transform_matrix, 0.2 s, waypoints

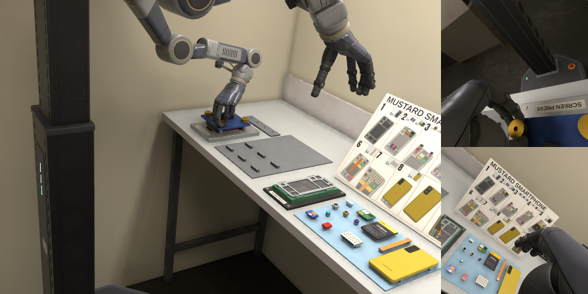R 355 -416 381, 0 0 -100, 100 0 0, 96, tips 15 -12 123, 21 106 124, 4 106 125, -13 107 122, -28 104 102. L 462 170 59, 0 0 -100, 90 45 0, 17, tips 15 -30 124, 24 -62 125, 6 -62 125, -11 -42 56, -22 -42 51. Base. Camera -396 -1120 679, 51 75 -42, 85 -51 10
right matrix: 0.000 1.000 -0.002 0.355 1.000 0.000 -0.001 -0.416 -0.001 -0.002 -1.000 0.381; gripper: 0.096; thumb: 0.015 -0.012 0.123; index: 0.021 0.106 0.124; middle: 0.004 0.106 0.125; ring: -0.013 0.107 0.122; little: -0.028 0.104 0.102
left matrix: -0.446 0.895 -0.001 0.462 0.895 0.446 0.001 0.170 0.001 0.000 -1.000 0.059; gripper: 0.017; thumb: 0.015 -0.030 0.124; index: 0.024 -0.062 0.125; middle: 0.006 -0.062 0.125; ring: -0.011 -0.042 0.056; little: -0.022 -0.042 0.051
base: 0.000 0.000 0.000

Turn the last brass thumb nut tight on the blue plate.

right matrix: 0.000 1.000 -0.001 0.355 1.000 0.000 0.000 -0.416 0.000 -0.001 -1.000 0.381
left matrix: -0.110 0.994 -0.003 0.462 0.994 0.110 0.002 0.170 0.003 -0.002 -1.000 0.059; gripper: 0.002; thumb: 0.017 -0.052 0.116; index: 0.022 -0.051 0.122; middle: 0.006 -0.051 0.121; ring: -0.011 -0.043 0.056; little: -0.022 -0.042 0.052
